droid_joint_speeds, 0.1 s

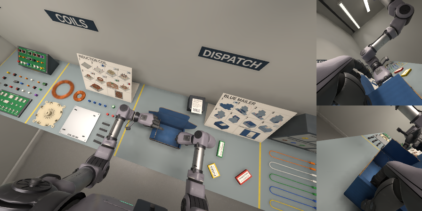R joints -3 -6 89 35 -91 -96, 322 -110 900, -3 8 -100, -9 99 8, 3, tips 15 33 124, 21 52 125, 5 51 124, -11 49 121, -29 52 109. L joints 0 6 86 89 -89 -94, 360 62 1007, 0 -71 -70, -1 70 -71, 51, tips 16 0 126, 24 -90 126, 5 -44 74, -11 -40 66, -27 -38 59. Torso joints 701. Base. Camera 214 16 1788, 35 10 -93, 28 -96 0

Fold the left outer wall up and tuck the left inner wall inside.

[0.00, 0.00, 0.00, 0.00, 0.00, 0.00, 1.00, 0.000, 0.000, 0.000, 0.000, 0.000, 0.000, 0.000, 0.000, 0.000, 0.000, 0.000, 0.000, 0.000, 0.000, 0.000, 0.08, 0.05, -0.20, 0.10, -0.03, -0.09, 0.50, 0.001, -0.009, -0.003, 0.000, 0.000, 0.000, 0.000, 0.000, 0.000, 0.000, 0.000, 0.000, 0.000, 0.000, 0.000, 0.000, 0.000, 0.000, 0.00]
